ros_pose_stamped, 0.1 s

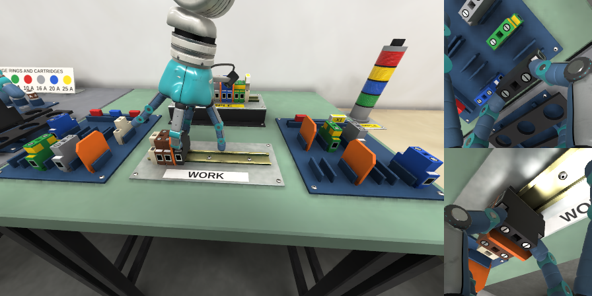R 406 118 48, -2 25 -97, -100 -5 1, 33, tips 0 -22 121, 76 0 122, 0 24 122, -84 0 118. L 354 415 116, 2 -24 -97, -100 -7 0, 33, tips 0 22 121, 77 0 122, 0 -24 122, -81 0 120. Base. Head 7 36. Camera 162 11 206, 80 10 -59, 13 -99 0
right_pose: {position: {x: 0.4065, y: 0.1177, z: 0.0483}, orientation: {x: -0.718, y: 0.685, z: 0.096, w: 0.083}}
right_gripper: {position: 0.0326}
right_thumb: {thumb_x: 0.0000, thumb_y: -0.0222, thumb_z: 0.1212}
right_index: {index_x: 0.0756, index_y: 0.0000, index_z: 0.1216}
right_middle: {middle_x: 0.0000, middle_y: 0.0238, middle_z: 0.1215}
right_ring: {ring_x: -0.0843, ring_y: 0.0000, ring_z: 0.1180}
left_pose: {position: {x: 0.3539, y: 0.4147, z: 0.1164}, orientation: {x: 0.725, y: -0.678, z: 0.090, w: 0.082}}
left_gripper: {position: 0.0328}
left_thumb: {thumb_x: 0.0000, thumb_y: 0.0220, thumb_z: 0.1214}
left_index: {index_x: 0.0766, index_y: 0.0000, index_z: 0.1218}
left_middle: {middle_x: 0.0000, middle_y: -0.0242, middle_z: 0.1219}
left_ring: {ring_x: -0.0807, ring_y: 0.0000, ring_z: 0.1202}
base: {forward: 0.0000, left: 0.0000, turn_left: 0.000}
head: {pan: 0.130, tilt: 0.628}

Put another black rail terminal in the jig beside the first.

right_pose: {position: {x: 0.4060, y: 0.1164, z: 0.0340}, orientation: {x: -0.718, y: 0.685, z: 0.095, w: 0.080}}
right_gripper: {position: 0.0181}
right_thumb: {thumb_x: 0.0000, thumb_y: 0.0093, thumb_z: 0.0996}
right_index: {index_x: 0.0753, index_y: 0.0000, index_z: 0.1217}
right_middle: {middle_x: 0.0000, middle_y: -0.0198, middle_z: 0.0844}
right_ring: {ring_x: -0.0858, ring_y: 0.0000, ring_z: 0.1170}
left_pose: {position: {x: 0.3547, y: 0.4149, z: 0.1159}, orientation: {x: 0.725, y: -0.678, z: 0.089, w: 0.082}}
left_gripper: {position: 0.0178}
left_thumb: {thumb_x: 0.0000, thumb_y: -0.0091, thumb_z: 0.1004}
left_index: {index_x: 0.0765, index_y: 0.0000, index_z: 0.1219}
left_middle: {middle_x: 0.0000, middle_y: 0.0207, middle_z: 0.0835}
left_ring: {ring_x: -0.0845, ring_y: 0.0000, ring_z: 0.1174}
base: {forward: 0.0002, left: 0.0000, turn_left: 0.000}
